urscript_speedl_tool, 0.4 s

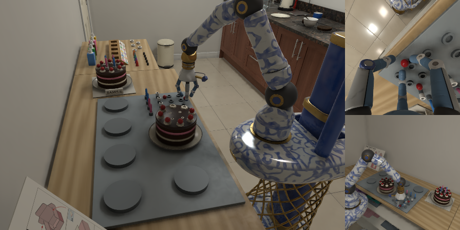R 82 609 1107, 0 100 -1, -89 -1 -46, 37, tips 0 -26 147, 23 13 146, -23 13 146. Base. Camera 645, 1 55 84, 100 -2 0

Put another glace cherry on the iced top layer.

speedl(in_tool([0.000, 0.000, 0.017, 0.00, 0.00, 0.00]), a=5)
rq_move(208)
set_thumb([0.000, 0.017, 0.000])
set_index([-0.008, -0.006, 0.000])
set_middle([0.010, -0.005, 0.000])
set_base([0.000, 0.000, 0.000])
